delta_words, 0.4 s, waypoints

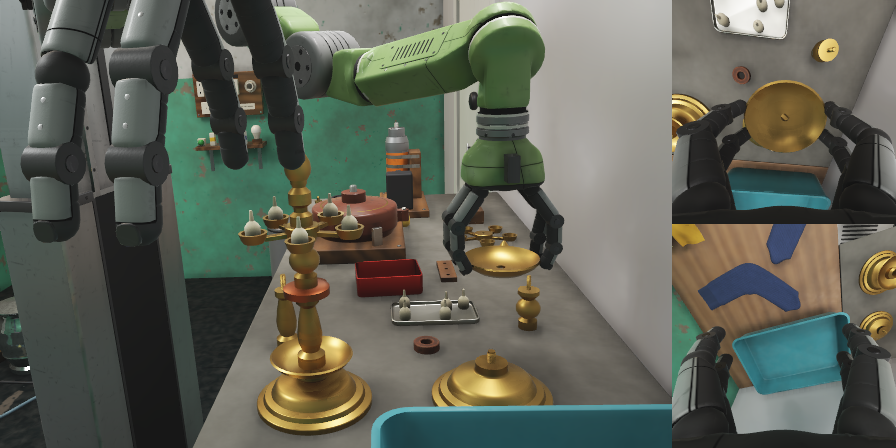R -69 50 288, 0 100 0, 31 0 95, 126, tips 18 -74 147, 18 74 147, -18 74 147, -18 -74 147. L 191 252 715, 0 100 1, 100 0 2, 84, tips 19 51 147, 18 -49 147, -18 -47 147, -18 51 147. Base. Camera 391, -2 27 96, 100 6 0

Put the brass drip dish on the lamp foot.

R right 0 L left 30 down 24 near 83 tipnear 1 ccw 13 close 15t500494501i500514500m500512500r500484500 B500500500
